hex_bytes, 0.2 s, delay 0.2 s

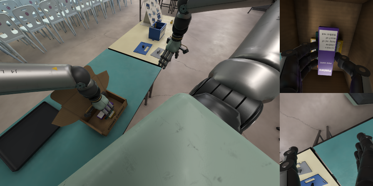R 204 422 535, 0 100 0, -79 0 -62, 126, tips 0 -75 145, 23 74 147, 0 74 147, -23 74 147. L -218 548 229, -1 100 0, -88 -1 47, 31, tips 0 25 144, 23 -24 146, 0 -24 147, -23 -24 146. Base. Head -38 57. Camera 615, 0 84 54, 100 0 0

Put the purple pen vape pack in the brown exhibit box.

8008008008008008000008008008008008008008008008008008008007F98066A3800800800BA68008167F98007EF8038007EF8038007EF804800800800800800
